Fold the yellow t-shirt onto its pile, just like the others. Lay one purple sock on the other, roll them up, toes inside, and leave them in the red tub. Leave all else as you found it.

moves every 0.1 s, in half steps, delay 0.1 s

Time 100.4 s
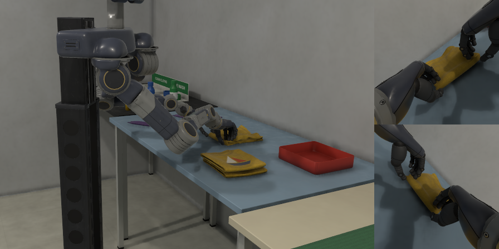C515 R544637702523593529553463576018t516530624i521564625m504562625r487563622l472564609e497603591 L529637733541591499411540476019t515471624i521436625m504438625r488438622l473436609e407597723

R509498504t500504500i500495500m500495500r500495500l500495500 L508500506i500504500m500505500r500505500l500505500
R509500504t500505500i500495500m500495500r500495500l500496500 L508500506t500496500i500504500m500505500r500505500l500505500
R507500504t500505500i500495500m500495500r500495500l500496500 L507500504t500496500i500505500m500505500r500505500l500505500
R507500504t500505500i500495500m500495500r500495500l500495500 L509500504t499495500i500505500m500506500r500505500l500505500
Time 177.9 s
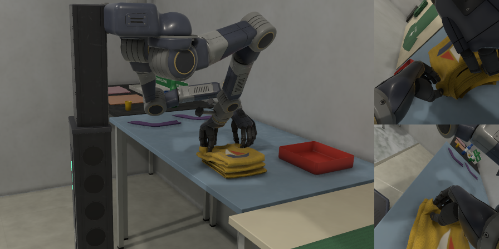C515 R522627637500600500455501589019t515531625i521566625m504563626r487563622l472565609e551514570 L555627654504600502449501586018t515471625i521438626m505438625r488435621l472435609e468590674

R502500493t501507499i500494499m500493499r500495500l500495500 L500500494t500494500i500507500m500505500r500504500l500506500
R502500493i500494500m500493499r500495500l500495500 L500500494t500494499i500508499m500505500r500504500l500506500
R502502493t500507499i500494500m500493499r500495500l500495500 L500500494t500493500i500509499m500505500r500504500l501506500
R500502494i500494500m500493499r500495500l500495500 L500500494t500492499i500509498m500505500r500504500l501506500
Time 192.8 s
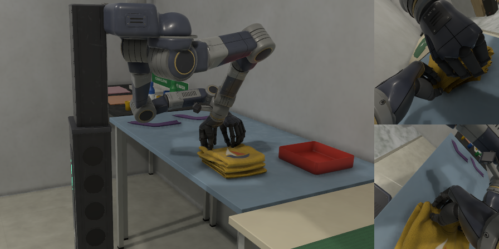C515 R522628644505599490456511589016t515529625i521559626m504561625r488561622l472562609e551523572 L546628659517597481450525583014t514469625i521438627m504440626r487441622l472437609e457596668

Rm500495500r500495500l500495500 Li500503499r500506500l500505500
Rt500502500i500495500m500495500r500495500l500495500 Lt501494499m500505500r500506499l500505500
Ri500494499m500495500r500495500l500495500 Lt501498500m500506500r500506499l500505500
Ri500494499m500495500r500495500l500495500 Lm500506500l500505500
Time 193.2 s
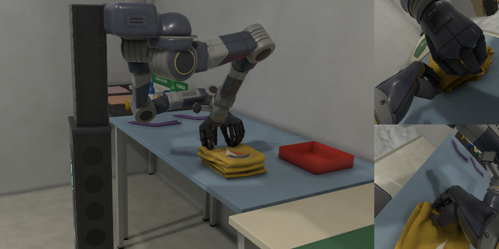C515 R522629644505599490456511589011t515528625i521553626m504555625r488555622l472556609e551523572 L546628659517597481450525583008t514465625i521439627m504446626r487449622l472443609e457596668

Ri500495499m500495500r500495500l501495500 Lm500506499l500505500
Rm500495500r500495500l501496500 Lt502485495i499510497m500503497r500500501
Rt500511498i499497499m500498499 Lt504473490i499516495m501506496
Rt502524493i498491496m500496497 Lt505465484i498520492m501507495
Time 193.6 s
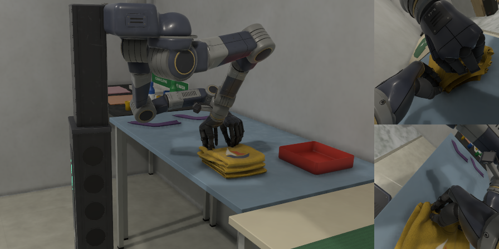C515 R522629644505599490456511589006t515527625i521547625m504549626r488549622l472550609e551523572 L546628659517597482450525583003t514464625i521441626m504451625r487453621l472449609e457596668

Rt503534487i498485493m500493495 Lt504475487r500500499
Rt504531486i498485492m501493496 Ll500501500
Lr500501500
Rm501492496
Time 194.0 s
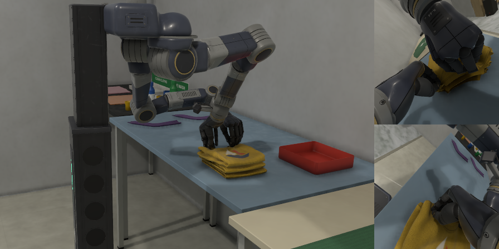C515 R522629644505599490456511589000t513538623i520545624m504548624r488547622l473549609e551523572 L546628659517597481450524583000t515451621i518444625m504452624r487452621l472450609e457596668

R499502496m500491496 L501502496i502517493
Rt505528487
hold
Lt503480489
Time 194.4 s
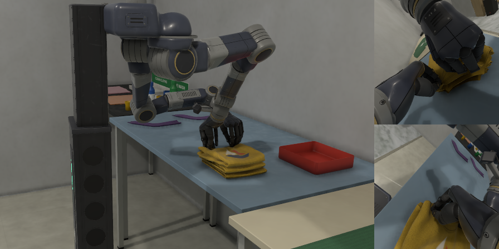C515 R522629644505599491456511589000t514539623i521544624m505548625r488547622l473549609e551523572 L547628659517597482450525583000t516450621i522445625m504452624r487453622l472451609e457596668

Rm499490495 Lm500507497
hold
hold
Rt505527487
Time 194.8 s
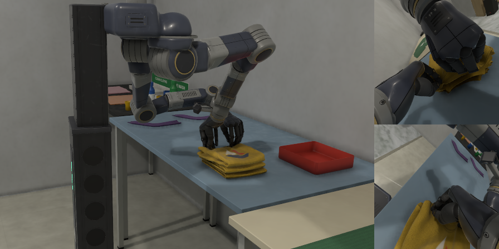C515 R522629644505599491456511589000t513540622i521545624m502548625r488547622l473549609e551523572 L547628659517597482450525583000t515449620i524446625m503455623r487453622l472451609e457596668

Li496516493
hold
hold
Rm503490495 L499502496
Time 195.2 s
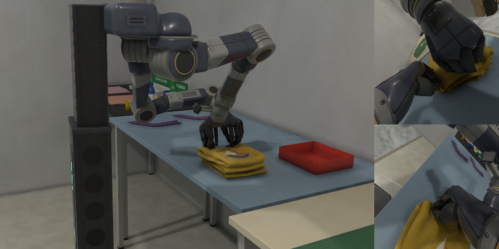C515 R522629644505599491456510589000t513541622i522545624m502548625r488547622l473549609e551523572 L546628659517597481450525583000t514448620i520445625m503455623r487453622l472451609e457596668

Li500518492
hold
Rt505526488r500501500
R499496496t504516493i498494497m502497497r499507501l498506501 L501498496t503493496i500510496m501498500r500494500l499495501
R499492496t502497500i500512501m501512500r499513501l498513501 L499494498t502514503i501494500m501484503r499485501l499485501
R499486496t501482502i500522502m500523501r499522500l499521501 L499490498t501527504i500487500m500476502r500477500l500478501
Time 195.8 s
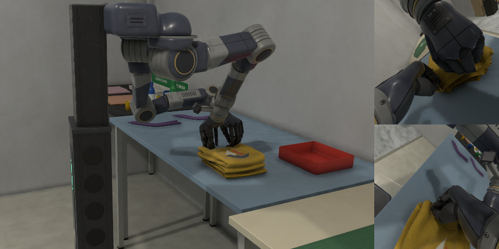C515 R522629644505599491455511589000t513541623i521546624m502548625r487548622l472550609e552523572 L546628658517597482450524583000t514448620i520444625m503455623r487452622l472450609e457596668

R499482496t501477503i501521501m501518500r500516499l501520499 L498484499t500529505m499478503r500483500l501483500
R499478496t501482502i500516500m501513500r501509499 L498480499t499521503i500486500m500488500r501492499l501492499
R496478495502500501500t500493500i500508499m501506499r501507500 L496480501i500493500m501493500r501494499l501494499
R498476494504500501500 L497480503
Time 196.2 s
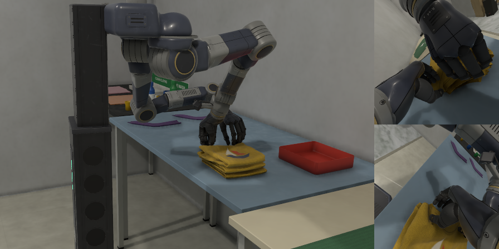C515 R522625644505599491455511589031t515522625i521568626m503568625r487568622l472573609e552520571 L546626659517597482450524583029t515475624i521431625m503432626r487431622l472429610e457596668

R498478492505500503500i500502500m500502500r500504500 L497480505
R497478490505500503500 L495482505
R499480488507500502500 L495482505
R497482488507500504500 L495482505e500490515
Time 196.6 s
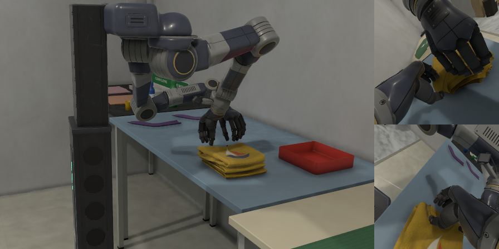C515 R522620643503600494455507589036t515521624i521572625m504572625r487573622l472575609e553517568 L546622660517597482450524583036t515478625i521427625m504428625r488427621l472425609e457595670

R497484490505500505500 L495486505
R497488490505500503500 L497490505
R500492492504500501500 L497492503
L496494501
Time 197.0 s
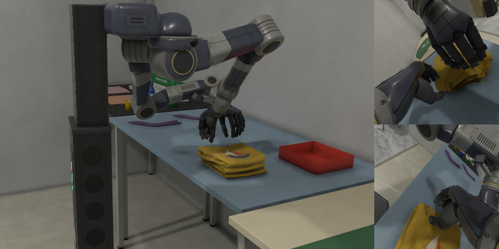C515 R521617641501600499455501589036t515521624i521572625m504572625r487573622l472575609e556516563 L545619662517597482450524583036t515479625i521427625m504428625r488427621l472425609e456593672

R499498496
hold
hold
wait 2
L501500496
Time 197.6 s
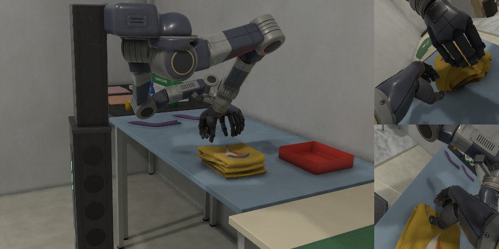C515 R522617641500600500455500589036t515521624i521572625m504572625r487573622l472575609e556516562 L545618662517597482450524583036t515479625i521427625m504428625r488427621l472425609e456593672

hold
L499498496
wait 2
R499498496504502505500i500501500l500501500 L498498501t500501500m500499500
R498496494507506509500 L497496503
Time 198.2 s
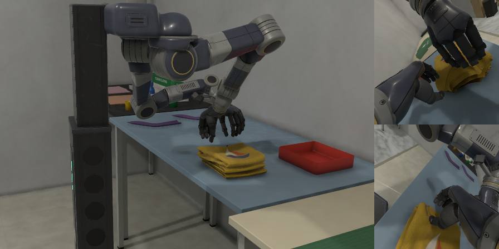C515 R522617641500600500455500589036t515521624i521572625m504572625r487573622l472575609e556516562 L545618662517597482450524583036t515479625i521427625m504428625r488427621l472425609e456593672

R498496494507508509500 L497494503
R499494496507510509500 L495492504
R501492496509510510500 L495492504502500501500
R505490496510512512500 L495492504
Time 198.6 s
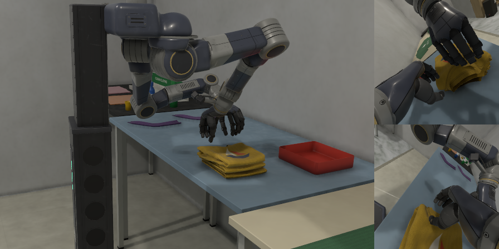C515 R521616640494600505461493592037t515521624i521573625m504572625r487573622l472575609e559519558 L544617663517597482450524583037t515479625i521427625m504427625r488427621l472425609e456593673

R507490496510514512500 L495492504
R510488497511514511500 L495490505
R512484499511516511500 L495490505502500501500
R516482500513518511500 L495490505
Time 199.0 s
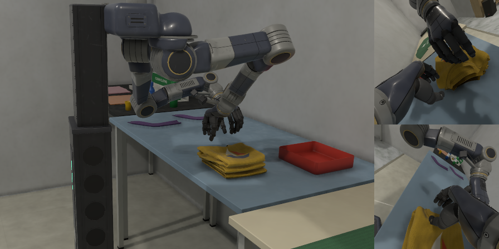C515 R523614640486598513471483594037t515521624i521573625m504572625r487573622l472575609e562523551 L544616665516597483450523584037t515479625i521427625m504427625r488427621l472425609e456592674

R521480502515520510500 L497490505
R525480501513522511500 L497490503502500501500
R534478501513524511500 L497490503
R538476502515526510500 L497490503
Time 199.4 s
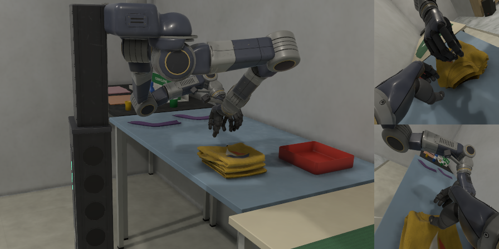C515 R528609642481595526488472595037t515521624i521573625m504572625r487573622l472575609e564526543 L543614666515598484450521584037t515479625i521427625m504427625r488427621l472425609e456591675

R542474501517526508500 L497488503502500501500
R548472499517528508500 L497488503
R553470496514530506500 L499488502502500501500
R557472495514530506500 L498488501
